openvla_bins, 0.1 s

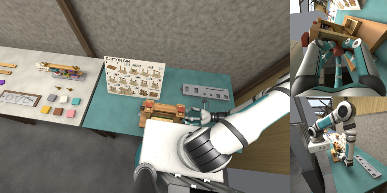R 258 125 828, -96 -2 29, 12 89 44, 39, tips 0 -27 147, 26 -9 146, 16 22 147, -16 22 147, -26 -9 147. Base. Camera 1723, 0 -43 -90

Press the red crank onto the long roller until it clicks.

135 129 127 128 128 128 62 128 128 128 128 128 128 128 128 128 128 128 128 128 128 128 128 128 128
